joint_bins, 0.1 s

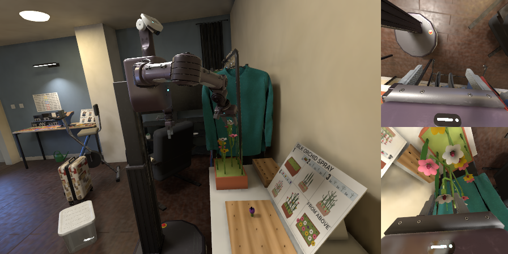R joints 87 52 -100 119 -45 -12 93, 470 -49 367, 31 49 -82, -85 53 0, 47. L joints 51 121 -135 137 -11 -28 74, 46 364 210, 0 0 -100, 0 100 0, 110. Torso joints 922. Base. Camera 310 -1070 614, -7 97 -24, 99 4 -10

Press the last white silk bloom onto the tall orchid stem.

127 128 128 128 129 128 127 85 128 128 128 128 128 128 128 255 128 128 128 128
